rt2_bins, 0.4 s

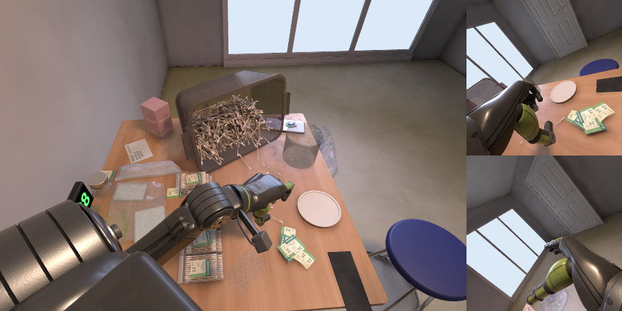R 512 -167 378, 57 82 -8, 82 -55 13, 96, tips 15 -12 123, 21 106 124, 4 106 125, -13 107 122, -28 104 102. L 401 189 96, 34 -11 -93, -92 14 -36, 29, tips 17 -15 109, 16 -75 108, 6 -44 74, -10 -40 67, -21 -39 60. Camera 82 53 603, 54 46 -70, 65 -76 0

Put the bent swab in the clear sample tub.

0 128 128 128 128 128 128 0 128 128 128 128 128 128 128 128 128 128 128 128 128 128 128 137 125 105 142 169 157 221 128 120 128 128 130 128 128 128 128 128 128 128 128 128 128
